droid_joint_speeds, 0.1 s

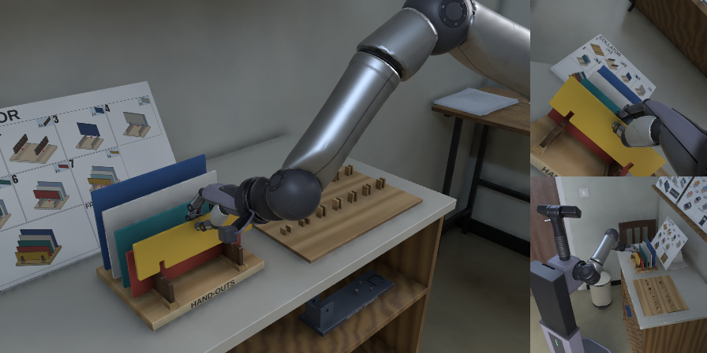R joints 121 -2 25 84 71 61 -39, 642 -101 123, 40 -18 -90, 62 -67 41, 0, tips 16 50 98, 21 60 107, 5 59 107, -8 34 56. Torso joints 802. Base. Camera 506 524 524, 5 -90 -44, -100 -6 0

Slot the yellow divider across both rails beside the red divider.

[-0.13, -0.03, -0.05, -0.05, -0.07, -0.01, 0.11, 1.00, 0.000, 0.000, 0.000, 0.000, 0.000, 0.000, 0.000, 0.000, 0.000, 0.000, 0.000, 0.000, 0.000, 0.000, 0.000, 0.00]
